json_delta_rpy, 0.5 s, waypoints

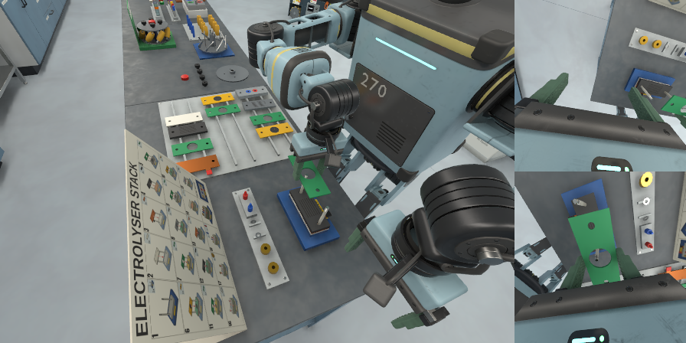R 391 68 163, 0 0 -100, 98 -20 0, 55. L 475 335 227, 0 0 -100, -13 -99 0, 110. Base. Camera 713 333 619, -35 -54 -76, -88 48 6

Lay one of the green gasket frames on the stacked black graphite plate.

{"right": {"position": {"x": -7.1, "y": 36.4, "z": -13.8}, "rotation": {"roll": 0.4, "pitch": 0.0, "yaw": 3.0}, "grip": 0.48}, "left": {"position": {"x": -0.1, "y": 0.3, "z": -0.3}}, "base": {"forward": 0.0, "left": -0.1, "turn_left": 0.0}}
